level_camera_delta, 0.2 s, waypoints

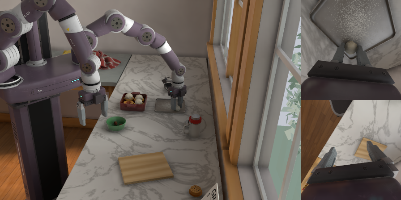R -217 635 1133, 0 100 0, 72 0 69, 94. L 157 827 1612, 1 100 1, 78 -1 63, 38. Base. Camera 854, 1 44 90, 100 -1 0

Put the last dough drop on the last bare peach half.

R500500500 L500500501500500500497 B500500500
